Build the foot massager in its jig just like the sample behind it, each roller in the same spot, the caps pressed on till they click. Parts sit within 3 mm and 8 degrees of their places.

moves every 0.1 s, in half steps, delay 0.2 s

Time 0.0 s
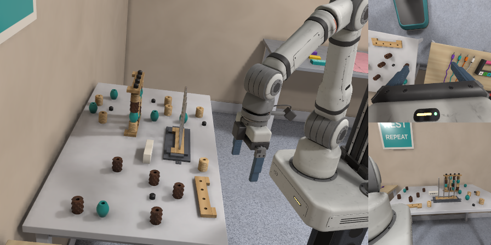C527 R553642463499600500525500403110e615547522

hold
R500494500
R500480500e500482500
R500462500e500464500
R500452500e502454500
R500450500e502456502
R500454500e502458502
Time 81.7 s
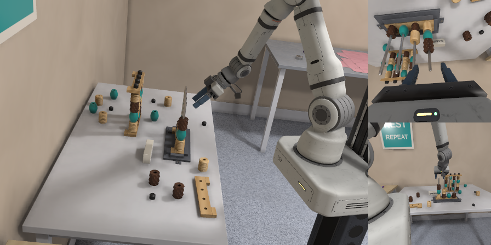C527 R527669616434575500500500400057e596547581

R488460500
R494476501
R498490500
hold
hold
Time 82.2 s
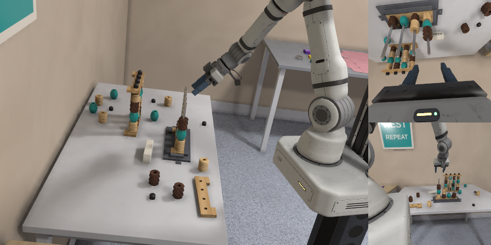C527 R525658616434575500500500400057e602541573

hold
B500500497
B500500489
B500500476
R500500502 B501500460
B501500445
R502500502 B502500431
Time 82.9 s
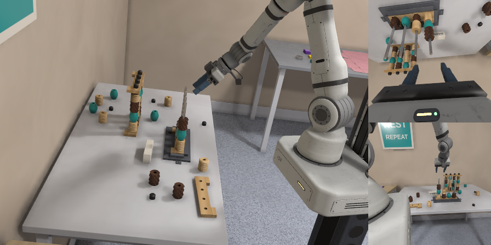C527 R527657619434575501498500400057e603541574

B502500418
R502500502500502502500 B502499407
B502499397
B502499390
R504498499 B502498388
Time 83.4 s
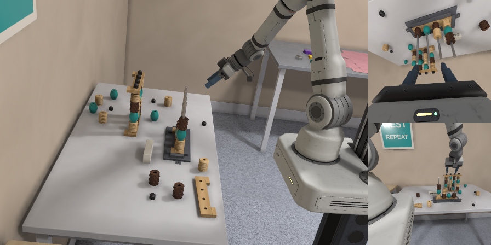C527 R543658641435574514478500402057e608541581

B503497387
B502498390
B501498393
B502496403
B501497415
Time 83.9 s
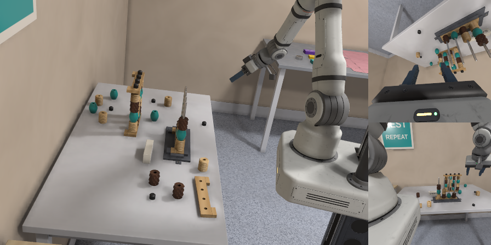C527 R575657665441574533451500413057e620541589

B499498426
R501494492 B500496439
B500495455
R495504505 B499497470
R499498496 B502496479
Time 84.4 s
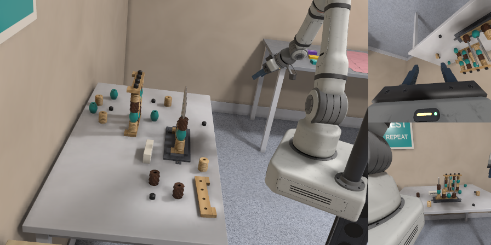C527 R600657678449574544434500425057e630541594

R498498498 B511495480
B523496478
B533497479
R496500497500498498500 B541498476
B546498470
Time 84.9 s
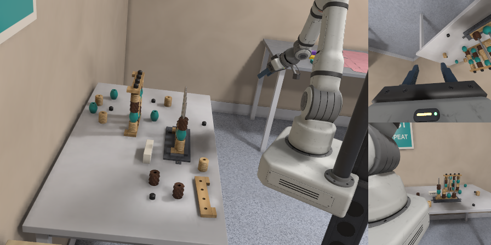C527 R607658684453574548429499430057e631541598

B547498466
B544498465
B539498468
B531497476
B520497486
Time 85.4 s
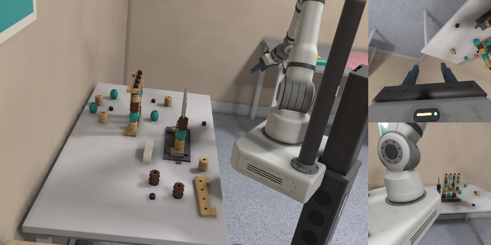C527 R602658698458575552422500437057e617541611

R500498498
hold
hold
hold
hold
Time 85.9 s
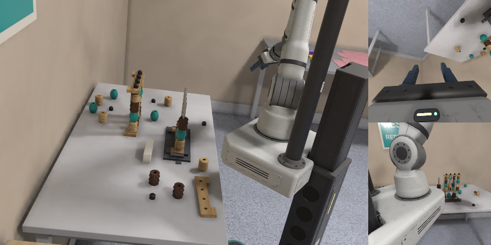C527 R603657704461574554419500442057e613541616

hold
hold
hold
R480500497 B500500500
R458502495502502500500
